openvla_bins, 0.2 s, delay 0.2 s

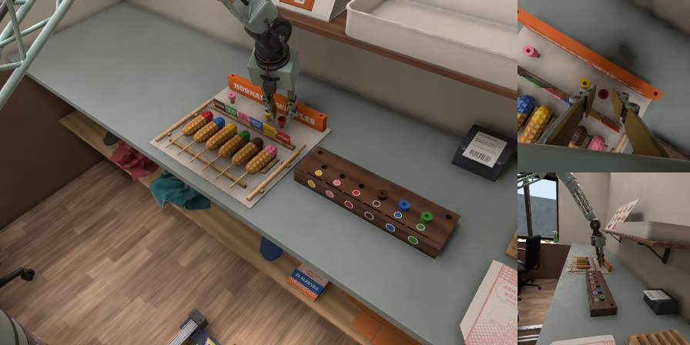R 70 -186 1216, 14 45 88, 95 19 -25, 40. Camera 1622, -7 -67 -74

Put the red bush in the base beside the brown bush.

127 130 130 128 128 128 58
